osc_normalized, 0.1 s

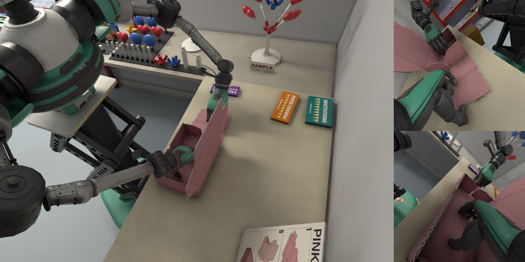R 394 -34 17, 5 0 -100, 5 100 0, 68, tips 16 7 124, 21 89 125, 4 90 125, -13 91 122, -27 91 108. L 420 231 1, 1 -6 -100, 4 100 -6, 35, tips 15 -12 109, 15 -80 110, 6 -44 74, -10 -40 66, -21 -39 60. Base. Camera 670 -375 773, -30 53 -79, 92 37 -11

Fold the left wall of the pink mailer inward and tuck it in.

[0.000, 0.000, 0.000, 0.000, 0.000, 0.000, -0.49, 0.000, 0.000, 0.000, 0.000, 0.000, 0.000, 0.000, 0.000, 0.000, 0.000, 0.000, 0.000, 0.000, 0.000, 0.000, -0.002, -0.014, 0.039, 0.091, -0.002, 0.002, 0.30, 0.000, 0.000, 0.000, 0.000, 0.000, 0.000, 0.000, 0.000, 0.000, 0.000, 0.000, 0.000, 0.000, 0.000, 0.000, 0.000, 0.000, 0.000]
